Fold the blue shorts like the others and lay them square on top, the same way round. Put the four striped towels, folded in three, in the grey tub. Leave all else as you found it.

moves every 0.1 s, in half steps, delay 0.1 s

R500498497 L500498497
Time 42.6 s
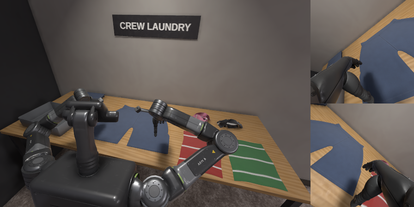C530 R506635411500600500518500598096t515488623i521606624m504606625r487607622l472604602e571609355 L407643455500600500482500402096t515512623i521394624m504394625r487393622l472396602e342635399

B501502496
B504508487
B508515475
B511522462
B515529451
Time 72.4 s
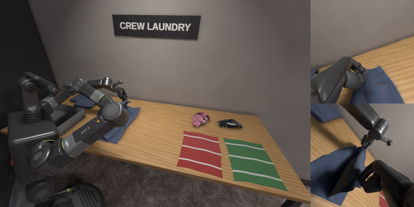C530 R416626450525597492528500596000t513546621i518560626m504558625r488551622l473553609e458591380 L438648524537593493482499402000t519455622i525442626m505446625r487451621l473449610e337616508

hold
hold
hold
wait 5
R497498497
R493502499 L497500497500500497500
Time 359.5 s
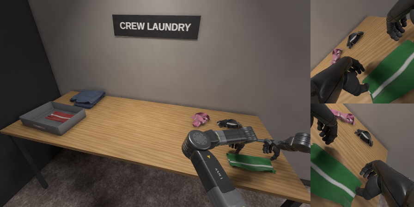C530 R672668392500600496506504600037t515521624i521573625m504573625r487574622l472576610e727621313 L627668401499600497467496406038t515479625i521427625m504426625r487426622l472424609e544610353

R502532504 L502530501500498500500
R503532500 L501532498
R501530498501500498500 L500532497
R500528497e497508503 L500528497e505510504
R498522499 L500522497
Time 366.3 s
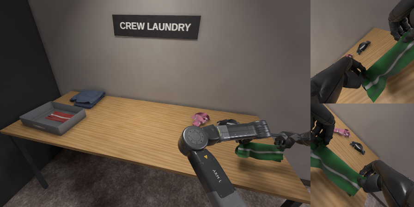C530 R671642383500600509504491600000t522547621i524561626m504555624r487552622l472553610e731609306 L624642391503600509469509406000t519452621i527441627m504449624r487451622l473449610e537598347

R502458513 L501456514
R502464513503500500500 L502464513501500498500
R502472510 L502474510
R502480507 L502482507
L502488501
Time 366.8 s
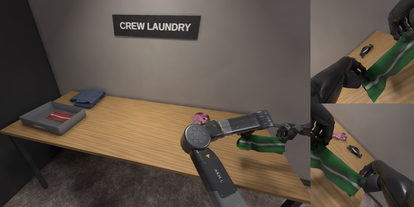C530 R671632387501599510504490599000t522547621i524561626m504555624r487552622l472553610e729605307 L625632395503599510469510406000t519452621i527441627m504449624r487451622l473449610e539595346

hold
hold
hold
hold
B500501500
B500503500
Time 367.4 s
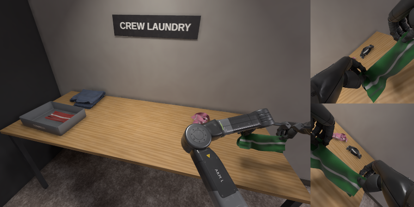C530 R671631388501599511504489599000t522547621i524561626m504555624r487552622l472553610e728604307 L625631395503599510469510406000t519452621i527441627m504449624r487451622l473449610e540595346

L498498499 B500507500
B500510500
B500513500
B500517500
B499520499
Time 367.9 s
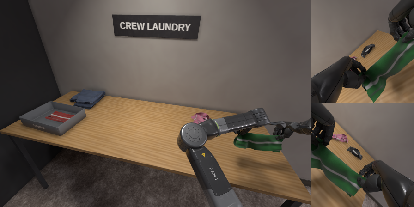C530 R667631389500599511504489599000t522547621i524561626m504555624r487552622l472553610e724605308 L621631397503599510469510406000t519452621i527441627m504449624r487451622l473449610e536595347

B499522499
B500525500
B500529500
B499532500
B499535500
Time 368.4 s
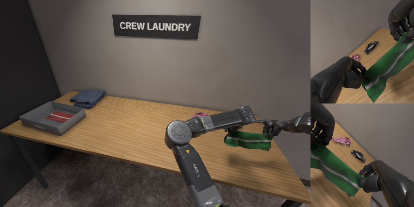C530 R654631392500599511504489599000t522547621i524561626m504555624r487552622l472553610e712604311 L608631400503599510468510406000t519452621i527441627m504449624r487451622l473449610e523595350

B500538499
B500540499
B499543499
B499546500
B499548500
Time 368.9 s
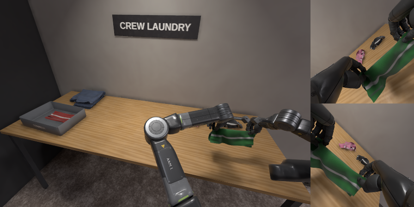C530 R633631397500599511505489599000t522547621i524561626m504555624r487552622l472553610e691605316 L587631405503599510468510406000t519452621i527441627m504449624r487451622l473449610e503595356

B499550499
B499553499
B499554499
B499557499
B499559499
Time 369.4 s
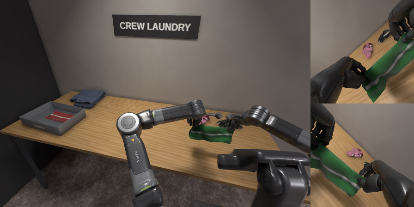C530 R605631404501599511505489599000t522547621i524561626m504555624r487552622l472553610e664605323 L559631412503599510468510406000t519452621i527441627m504449624r487451622l473449610e476595363

B499561500
B499563500
B499564499
B499565499
B499567499
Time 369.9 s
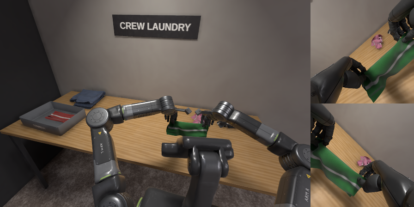C530 R572631413501599511505489599000t522547621i524561626m504555624r487552622l472553610e632605331 L526631421503599510468510406000t519452621i527441627m504449624r487451622l473449610e443595372

B499568499
B499569499
B499571499
B499571499
B499572499
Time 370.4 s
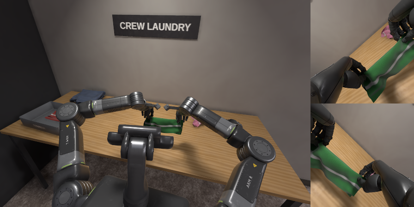C530 R536631422501599511505489599000t522547621i524561626m504555624r487552622l472553610e595605340 L490631431503599510467510406000t519452621i527441627m504449624r487451622l473449610e407595382

B499573499
B499573499
B498573499
B498574499
B499574499
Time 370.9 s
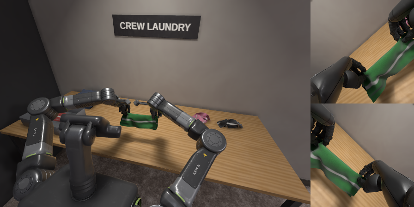C530 R498631433501599510506489599000t522547621i524561626m504555624r487552622l472553610e557605350 L452631441503599510467510406000t519452621i527441627m504449624r487451622l473449610e369595392

B499573499
B499572499
R503498497 B499572499
B499572499
B499572500
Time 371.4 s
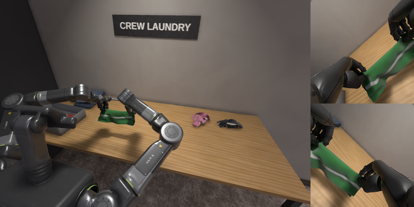C530 R459631443501599510506489599000t522547621i524561626m504555624r487552622l472553610e518605360 L414631452503599510467510406000t519452621i527441627m504449624r487451622l473449610e330595403

B499571500
B499570499
B499568499
B499567499
B499565499
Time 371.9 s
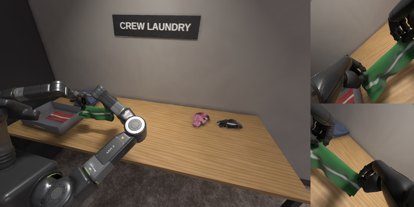C530 R422631453501599511506489599000t522547621i524561626m504555624r487552622l472553610e481604370 L376631462504599510466510406000t519452621i527441627m504449624r487451622l473449610e293595414

B499564499
B499563499
B499560499
B499558499
B499556499
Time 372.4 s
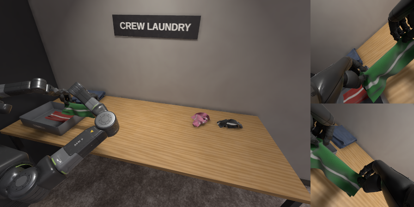C530 R389631462501599510507489599000t522547621i524561626m504555624r487552622l472553610e448604379 L344631471504599510466510407000t519452621i527441627m504449624r487451622l473449610e260595423

B499554499
B499553500
B499551500
B499548499
B499546499
